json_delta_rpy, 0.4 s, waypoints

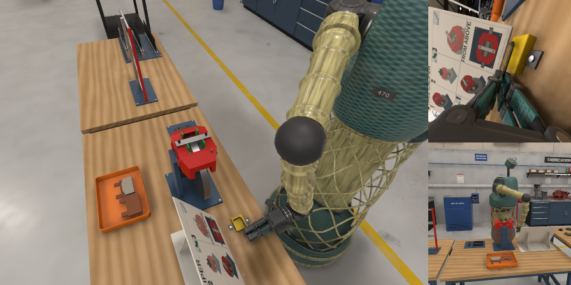R 607 -118 28, 88 -40 -26, -23 11 -97, 4. Base. Camera 986 34 944, -51 -47 -72, -68 73 1

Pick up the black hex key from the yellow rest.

{"arm": {"position": {"x": 0.1, "y": -0.1, "z": 15.9}, "rotation": {"roll": -0.3, "pitch": -0.2, "yaw": 0.6}, "grip": 0.00}, "base": {"forward": -0.2, "left": 0.0, "turn_left": 0.0}}
